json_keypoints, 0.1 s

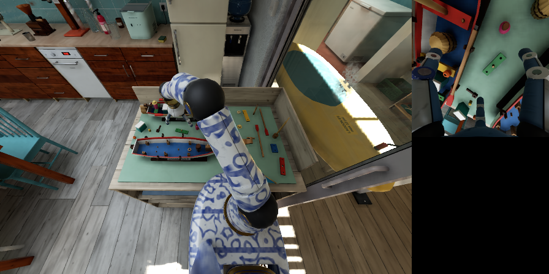R 554 301 969, 24 -4 -97, -96 12 -25, 142, tips 0 -82 147, 70 41 146, -71 40 147. Base. Head 0 57. Camera 10 151 1594, 55 0 -84, 0 -100 0
{"arm": {"points": [525.1, 305.4, 1085.4, 632.5, 291.8, 989.2, 476.5, 310.5, 949.1], "thumb": [0.0, -81.6, 146.9], "index": [70.4, 41.0, 146.5], "middle": [-70.5, 40.4, 146.5]}, "base": [0.0, 0.0, 0.000], "head": [-0.003, 0.993]}

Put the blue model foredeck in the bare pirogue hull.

{"arm": {"points": [524.3, 298.2, 1091.1, 627.6, 284.0, 993.8, 479.5, 304.7, 955.9], "thumb": [0.0, -72.6, 146.9], "index": [63.4, 36.0, 146.4], "middle": [-62.5, 36.4, 146.5]}, "base": [-0.1, 0.0, 0.000]}
